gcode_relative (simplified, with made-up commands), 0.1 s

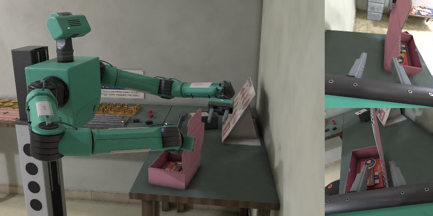R 628 -218 184, 10 89 -45, 99 -13 -4, 44. L 722 61 193, -13 -88 -45, -99 13 2, 52. Base. Camera 843 -1487 714, -22 93 -29, 97 23 -1

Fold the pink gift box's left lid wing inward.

T1 G91 G1 X-0.1 Y0.7 Z0.3 A0.0 B0.0 C0.0 S3.9
T2 G91 G1 X-0.4 Y-0.3 Z0.4
